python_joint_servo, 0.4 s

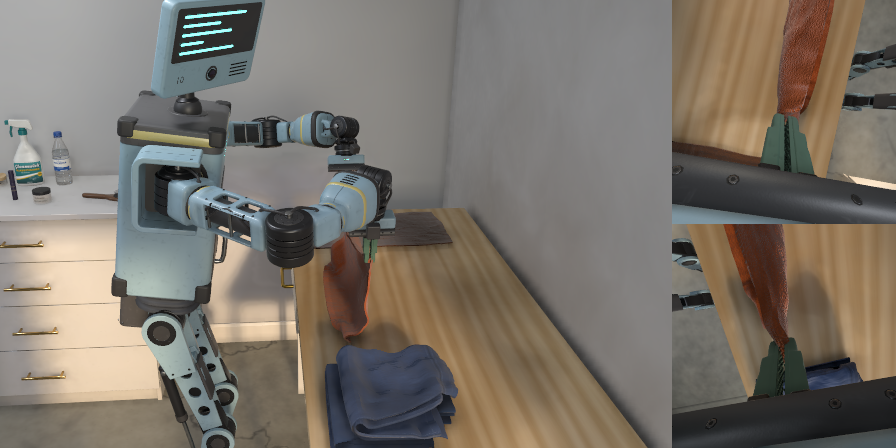R joints 92 48 -79 103 91 -90 -36, 456 -222 1063, 1 13 -99, 100 0 1, 4. L joints 76 53 -61 101 -85 87 134, 457 239 1061, 1 -39 -92, -100 1 -1, 3. Torso joints 515. Base. Camera 205 -1700 1772, 10 92 -38, 99 -11 1
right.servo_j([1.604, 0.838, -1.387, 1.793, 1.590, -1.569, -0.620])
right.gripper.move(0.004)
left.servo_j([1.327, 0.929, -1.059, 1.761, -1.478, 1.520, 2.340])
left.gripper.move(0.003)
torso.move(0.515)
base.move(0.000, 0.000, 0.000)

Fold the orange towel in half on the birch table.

right.servo_j([1.547, 0.772, -1.409, 1.645, 1.512, -1.495, -0.718])
right.gripper.move(0.000)
left.servo_j([1.296, 0.849, -1.088, 1.601, -1.546, 1.462, 2.237])
